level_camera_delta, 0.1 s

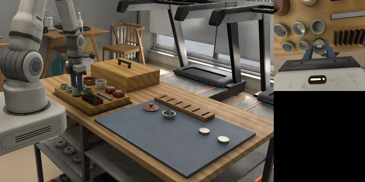R -276 478 1295, 0 100 0, 66 1 -75, 43. Base. Camera 554, 1 35 94, 100 -2 0

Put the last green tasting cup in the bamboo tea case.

R500503500500500500495
